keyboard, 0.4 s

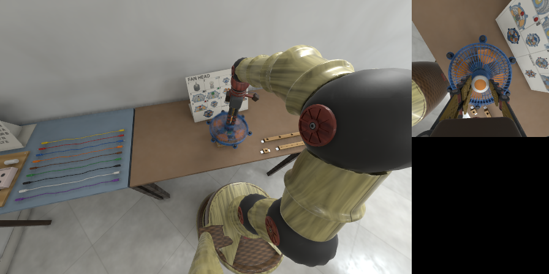R 137 580 468, 0 100 1, 20 0 98, 44. Base. Camera 792, 0 86 52, 100 0 0

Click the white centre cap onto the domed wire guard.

> f8 x9
